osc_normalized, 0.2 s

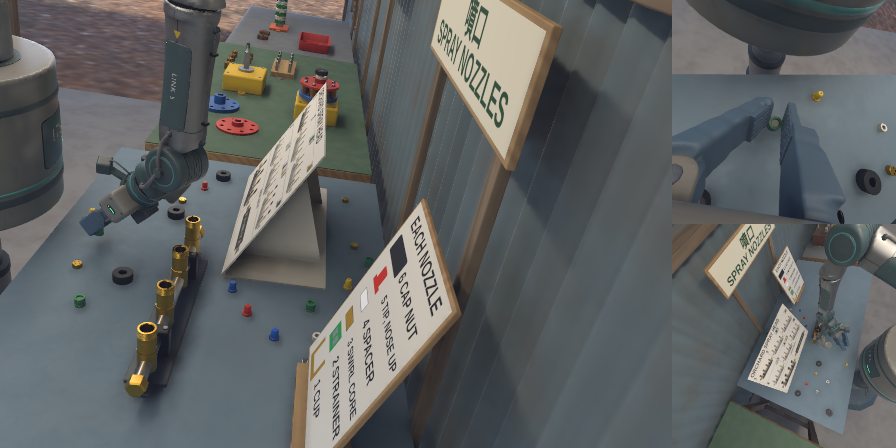R 245 -102 866, -54 46 -70, 60 80 6, 15. Base. Camera 349 -1113 1460, 29 83 -48, 96 -24 16

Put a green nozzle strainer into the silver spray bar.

[0.159, -0.046, 0.198, 0.005, -0.005, -0.333, 0.79, 0.000, 0.000, 0.000]
